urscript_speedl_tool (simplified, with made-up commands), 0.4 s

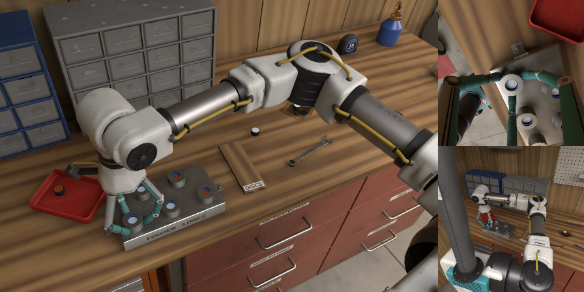R -154 676 424, 1 100 0, 41 0 91, 35, tips 0 -24 199, 22 11 199, -19 14 199. Camera 725, 3 72 69, 100 -4 0

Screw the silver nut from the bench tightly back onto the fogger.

speedl(in_tool([-0.002, 0.000, 0.001, 0.00, 0.00, 0.00]), a=5)
rq_move(192)
set_thumb([0.000, -0.032, 0.006])
set_index([0.045, 0.015, 0.010])
set_middle([-0.033, 0.028, 0.011])
